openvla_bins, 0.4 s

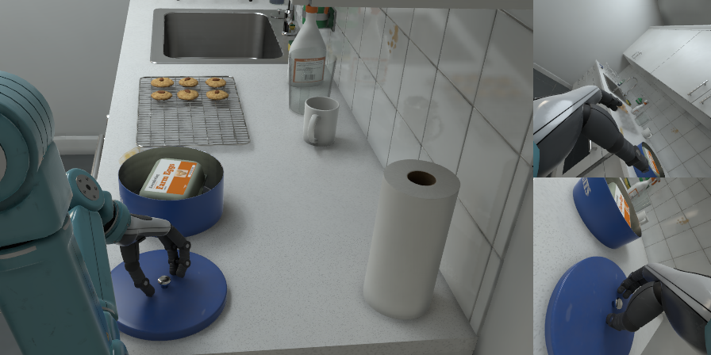R -166 160 998, 24 90 37, 61 -43 66, 42, tips 15 18 124, 21 76 125, 4 76 125. L -657 -100 1006, 99 -4 10, 11 50 -86, 96, tips 15 12 123, 21 -106 124, 4 -106 125. Camera 1612, 5 -85 -52

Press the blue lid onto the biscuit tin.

128 128 128 128 128 128 86 128 133 128 128 123 128 128 123 128 128 128 128 128 128 128 255 128 128 128 128 128 128 128 128 128
